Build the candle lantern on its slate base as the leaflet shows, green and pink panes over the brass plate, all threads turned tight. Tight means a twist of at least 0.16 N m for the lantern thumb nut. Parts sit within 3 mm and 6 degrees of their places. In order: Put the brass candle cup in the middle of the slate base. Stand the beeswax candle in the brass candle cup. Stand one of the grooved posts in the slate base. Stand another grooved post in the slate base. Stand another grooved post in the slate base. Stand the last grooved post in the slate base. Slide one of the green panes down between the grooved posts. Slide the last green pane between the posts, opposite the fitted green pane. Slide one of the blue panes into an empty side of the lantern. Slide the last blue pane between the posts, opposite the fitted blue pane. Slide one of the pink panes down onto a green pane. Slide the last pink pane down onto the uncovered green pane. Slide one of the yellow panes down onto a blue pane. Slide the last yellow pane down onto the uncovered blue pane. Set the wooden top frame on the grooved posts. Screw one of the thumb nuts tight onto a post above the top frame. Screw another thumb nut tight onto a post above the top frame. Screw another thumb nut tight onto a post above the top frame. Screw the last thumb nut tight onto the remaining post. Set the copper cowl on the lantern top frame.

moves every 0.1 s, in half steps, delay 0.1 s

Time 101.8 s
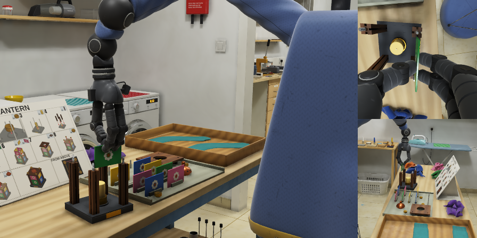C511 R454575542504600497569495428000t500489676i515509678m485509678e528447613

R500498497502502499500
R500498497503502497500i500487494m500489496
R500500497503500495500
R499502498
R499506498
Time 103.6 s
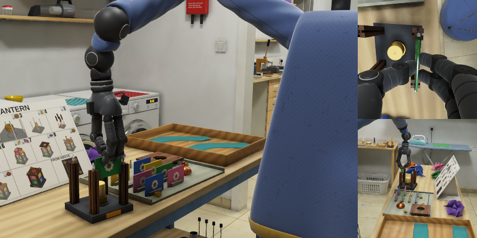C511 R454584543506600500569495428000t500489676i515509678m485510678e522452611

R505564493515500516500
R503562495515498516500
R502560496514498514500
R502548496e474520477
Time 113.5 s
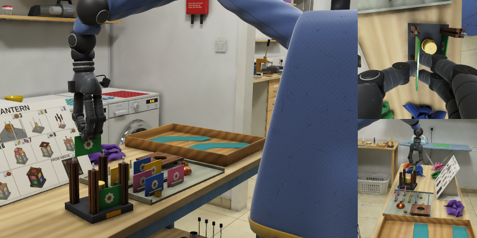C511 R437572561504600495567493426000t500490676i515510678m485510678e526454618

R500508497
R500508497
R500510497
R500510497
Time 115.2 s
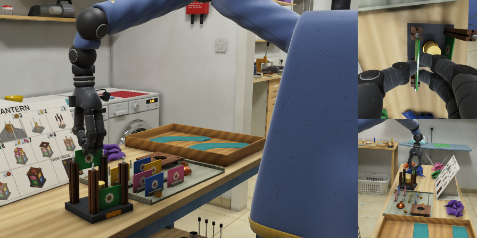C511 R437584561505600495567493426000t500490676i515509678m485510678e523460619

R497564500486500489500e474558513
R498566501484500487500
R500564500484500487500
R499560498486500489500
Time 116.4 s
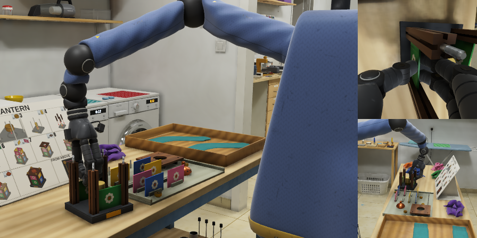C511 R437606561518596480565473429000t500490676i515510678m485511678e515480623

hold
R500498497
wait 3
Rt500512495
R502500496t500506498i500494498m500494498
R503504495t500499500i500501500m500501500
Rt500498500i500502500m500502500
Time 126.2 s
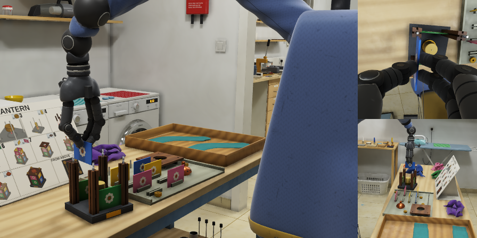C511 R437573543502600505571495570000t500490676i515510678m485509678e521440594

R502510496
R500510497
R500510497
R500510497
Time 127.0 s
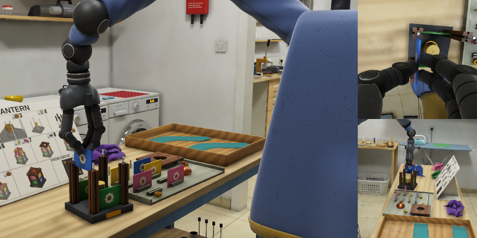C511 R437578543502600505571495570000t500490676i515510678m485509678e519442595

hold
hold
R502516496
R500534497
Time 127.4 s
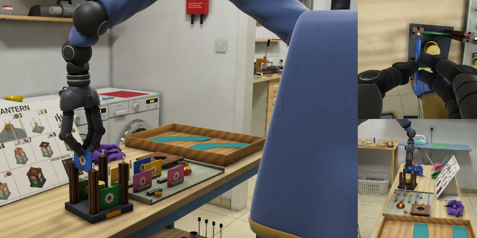C511 R437579543502600505571495570000t500490676i515510677m485509678e519443595

R500552497505500496500
R497558497510500490500
R498566494514500486500
R497564493517500486500
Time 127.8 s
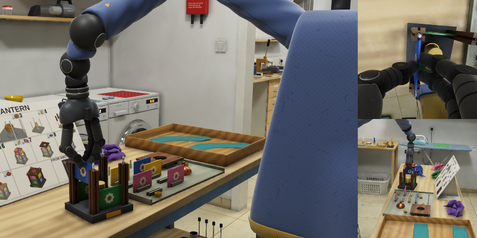C511 R437589543505600508571491570000t500490676i515510677m485509678e513449592

R501564494516500487500
R499558496514500489500e446564459
R502546499509502492500e459560481
R502534499e475542494
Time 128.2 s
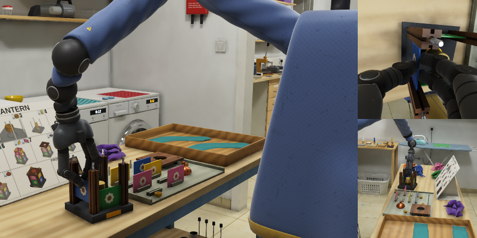C511 R437600542514598517569478569000t500490676i515510678m485510678e502458581

R503516500
hold
hold
hold
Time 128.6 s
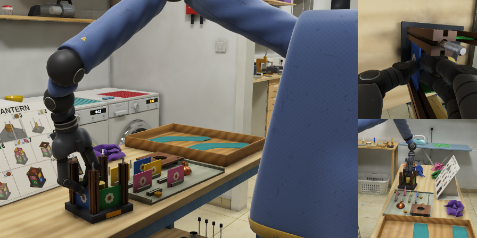C511 R437606542516597519570475567000t500490676i515510678m485510678e499463580

R502498499
hold
hold
hold
R502498499
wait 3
Rt500509496i500491496m500491496
R502500499t500503499i500497499m500497499
R502504496t500499500i500501500m500501500
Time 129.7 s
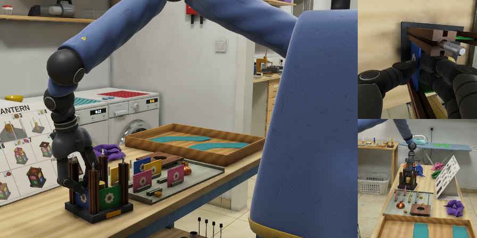C511 R437606542516597519569475568000t500490676i515510678m485510678e499463580

Rt500498500i500502500m500502500
Rt500497500i500502500m500502500
R502500499
R502498499i500501500
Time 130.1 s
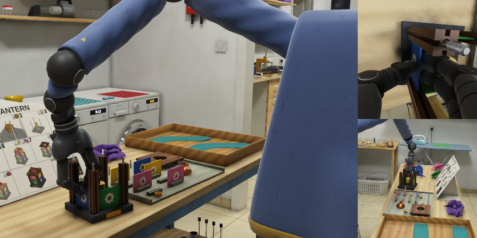C511 R437607542516597519569475567003t500488676i515513678m485512679e499463580

Rt500499500m500502500
Rt500498501m500501500
Rt500498500
R502492499
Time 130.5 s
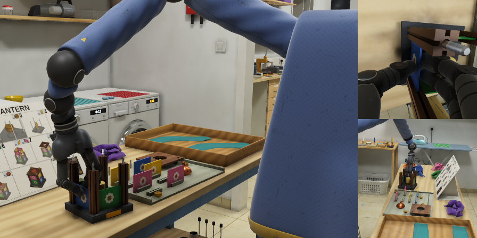C511 R437607542516597519569475567005t500486676i515514678m485514679e499463580

R502476499t500499500
R502452499
R500424497
R502404499
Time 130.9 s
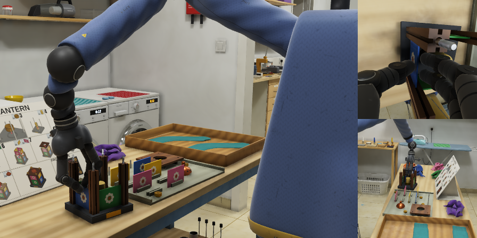C511 R437604542516597519569475567007t500484676i515514678m485514679e500460580

R502392499
R503388500
R502390506499506498500
R508402519499514498500e539452507
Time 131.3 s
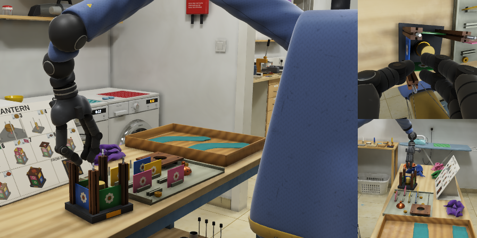C511 R437584542515597519569475568007t500484676i515514678m485514679e508447579

R522444556497528503500e540476553
R538488588497540505500
R544520606495546507500
R543530604495546507500
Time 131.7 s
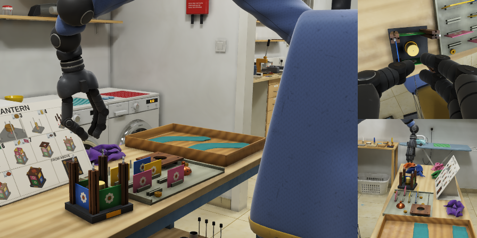C511 R441569553517598514581478554007t500484676i515514678m485514679e517441590

R544534599497546505500
R544532596498548507500
R543532594498546507500e560538606
R542534597499546508500e565538599
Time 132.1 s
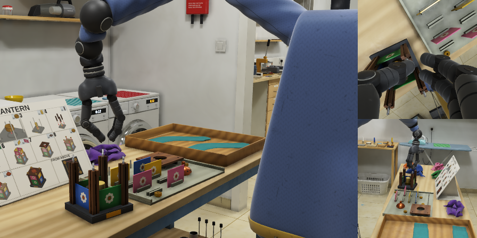C511 R450576574515599506596484525007t500484676i515514678m485514679e529449616

R542534597499546508500e567540592
R541534595499546508500
R541534595501546507500
R542534597503546507500
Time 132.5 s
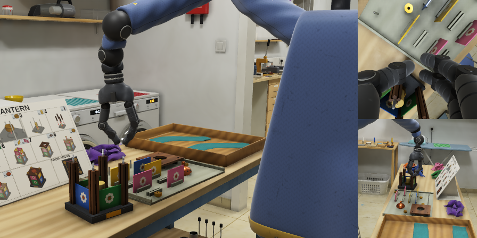C511 R458583595510600500599490492007t500484676i515514678m485514679e544456636

R541534595503546507500e572540570
R541538593503546507500e571540563
R537542584503544507500e562542555
R532546572503538507500e553544547
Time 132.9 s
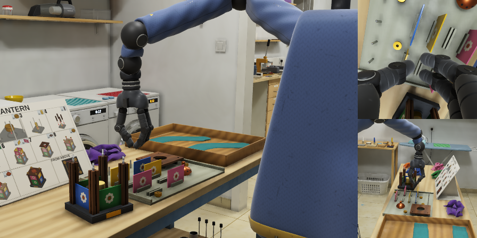C511 R466590613505600498593495463007t500484676i515514678m485514679e559464651

R521542548504530505500
R512534524504520505500
R503518507504510502500
hold
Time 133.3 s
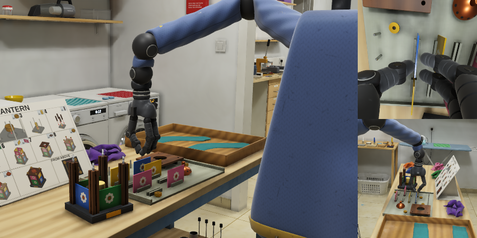C511 R471601627500600500580500440007t500484676i515514678m485514679e567472658

hold
R502498496500500500500i500501500m500501499
R500512497t500497500i500503500m500503499
R500526497m500503500
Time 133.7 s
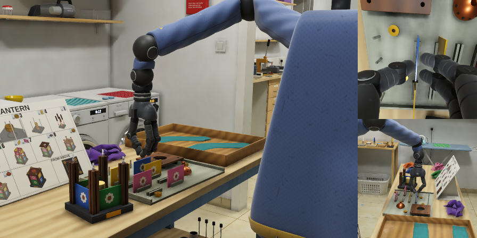C511 R472602628500600500579500438007t500484676i515514678m485514678e567472659

R500534497t500498500
R499530496
R499518496
R500504497
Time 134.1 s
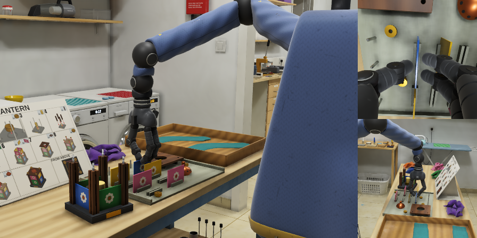C511 R471608628500600500579500438012t500482676i515517678m485517678e565476660

hold
hold
Rt500504500i500496500m500495500
Rt500505500i500495500
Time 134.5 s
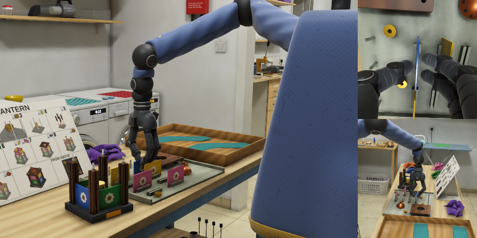C511 R471609628500600500579500438012t500482676i515517678m485517678e565477660

Rt500505500i500495500m500494500
Rt500505500i500495500m500494500
Rt500505500i500495500m500494500
Rt500501500i500499500m500499500
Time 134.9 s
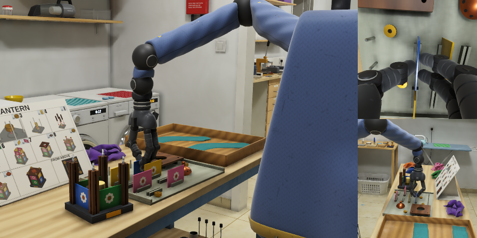C511 R471609628500600500579500438002t500487677i515511678m485511679e565477660

Rt500506497i500496498m500495497
Rt500511494i500492496m500491495
R500494497t500515492i500489494m500488494
R500476497t500514493i500490495
R500454497i500489496m500488495e512476496
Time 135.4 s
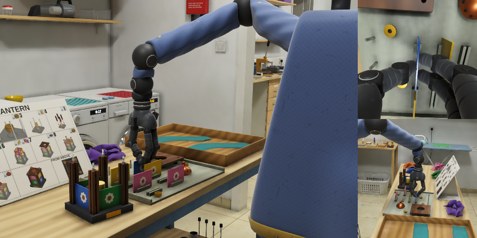C511 R471609628500600500579500438000t500489676i515509677m485509678e565477660

R499428493500494500500i500489496e515460490
R497412484500486500500e513450484
R490414459500470500500
R484430436499456498500
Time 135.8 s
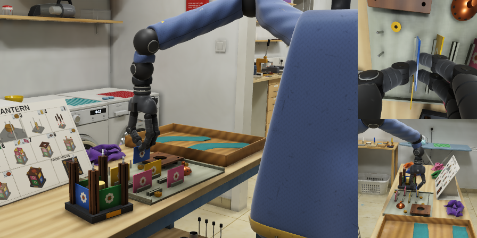C511 R471594626499600500583501444000t500489676i515510678m485509678e568469658

R479444419500450497500
R479452414500448497500e460460457
R478456410499448498500e458460454
R478458410499448498500
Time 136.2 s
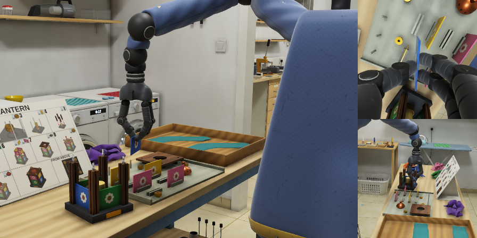C511 R467584612500600500596500473000t500489676i515510678m485509678e562459650

R480460408499448498500
R480460408499448498500
R478460410499450498500e457466447
R478460410500450497500e458462441
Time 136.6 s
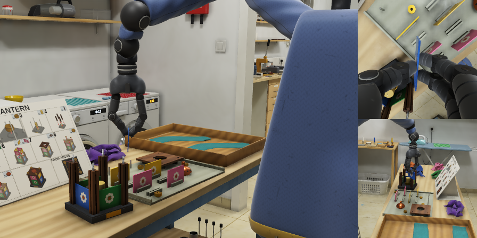C511 R463576593501600500599499510000t500489676i515510678m485509678e554451640

R479462407500448500500e459466440
R477466405500448500500e461470442
R477472408499450498500e458474441
R479482414499454498500
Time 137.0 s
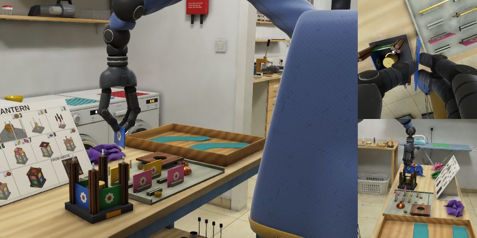C511 R458568572502600502587498550000t500489676i515510678m485509678e545443626

R486502434500464500500
R491518461500476500500
R497516484500488500500
hold
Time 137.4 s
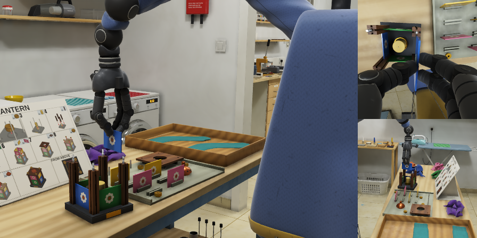C511 R455569560502600503573497569000t500489676i515509678m485509678e537440617

hold
R502498496
hold
hold
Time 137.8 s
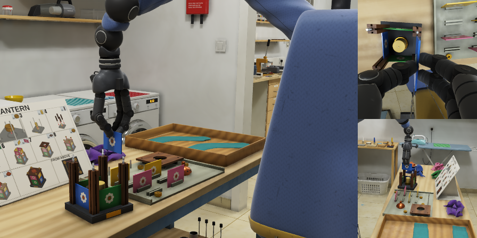C511 R455569560502600503572497569000t500489676i515510678m485509678e537441617

R500500497500498500500
R500502497503496497500
R502504496
R501508494
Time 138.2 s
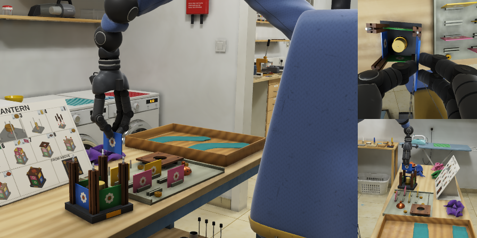C511 R455570560503600504571495570000t500489676i515510678m485509678e536441616

R500510497
R500510497501500502500
R500510497
R502510496
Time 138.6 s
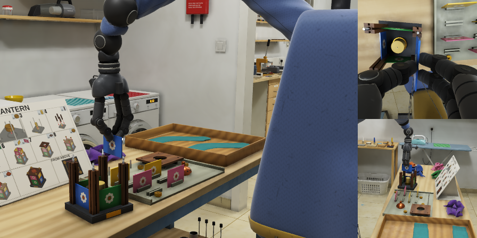C511 R455572560502600504571495570000t500489676i515510678m485509678e535442616

R502510496
R500508497
R500508497
R500508497
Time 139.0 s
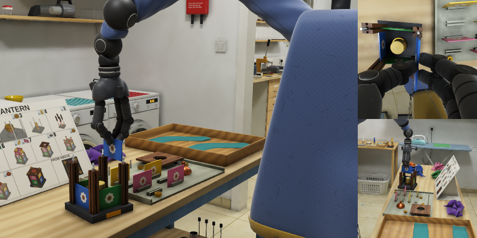C511 R455575560502600504571495570000t500489676i515510678m485509678e534443616

R500510497
R500510497
R500510497
R500510497
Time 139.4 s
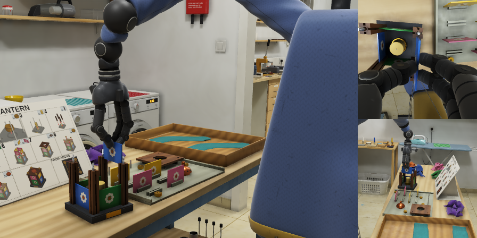C511 R455577560502600504571495570000t500489676i515510678m485509678e533444617

R502508496
hold
hold
hold
R500514497
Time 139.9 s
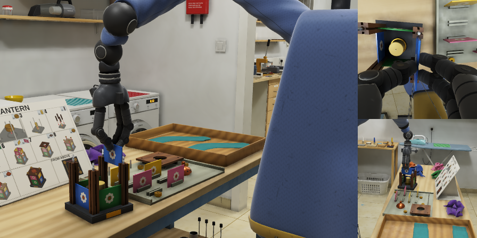C511 R455579560502600504571495570000t500489676i515509678m485509678e532446617

R500532497e485520504
R500552497495500504500e489536522
R502560499492500509500e500548541
R503566500487500513500e511560561
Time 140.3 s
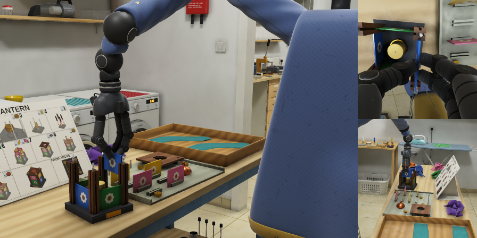C511 R455587560501600503571498570000t500489676i515510678m485509678e530449618

R504564499484500515500e517564569
R504562499483500517500e521568570
R503560497486500514500
R502548496490500510500
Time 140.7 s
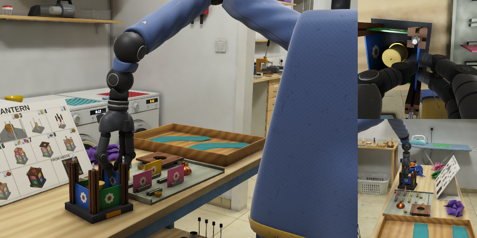C511 R455601560491599492571512570000t500489676i515509678m485509678e533461631

R502532496
R502516496
hold
hold
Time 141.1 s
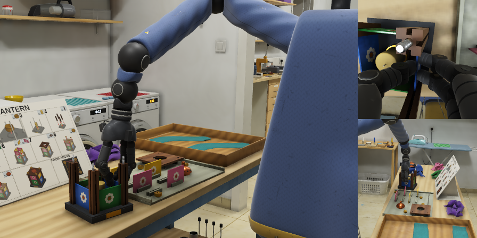C511 R455606560488599490570516569000t500489676i515509677m485509678e534467636

R500498497
hold
hold
hold
R500498497
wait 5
